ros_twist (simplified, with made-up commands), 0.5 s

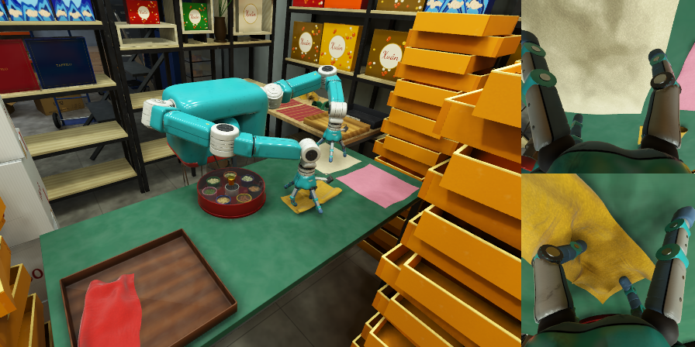R 515 87 11, 1 0 -100, 1 -100 0, 66, tips 0 -46 122, 94 0 111, 0 34 121, -96 0 109. L 344 417 51, -1 0 -100, 71 70 -1, 126, tips 0 73 123, 97 0 108, 0 -72 123, -96 0 108. Base. Camera 1097 -560 648, -68 52 -52, 59 81 4

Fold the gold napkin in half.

right_twist: {linear: {x: 0.000, y: -0.006, z: 0.000}, angular: {x: 0.00, y: 0.00, z: 0.00}}
right_gripper: {position: 0.002}
right_thumb: {thumb_x: 0.000, thumb_y: 0.077, thumb_z: -0.015}
right_index: {index_x: -0.013, index_y: 0.000, index_z: 0.013}
right_middle: {middle_x: 0.000, middle_y: -0.098, middle_z: -0.036}
right_ring: {ring_x: 0.012, ring_y: 0.000, ring_z: 0.009}
left_twist: {linear: {x: 0.000, y: 0.000, z: 0.000}, angular: {x: 0.00, y: 0.00, z: 0.00}}
left_gripper: {position: 0.126}
left_thumb: {thumb_x: 0.000, thumb_y: 0.000, thumb_z: 0.000}
left_index: {index_x: 0.000, index_y: 0.000, index_z: 0.000}
left_middle: {middle_x: 0.000, middle_y: 0.000, middle_z: 0.000}
left_ring: {ring_x: 0.000, ring_y: 0.000, ring_z: 0.000}
cmd_vel: {linear: {x: 0.000, y: 0.000}, angular: {z: 0.000}}
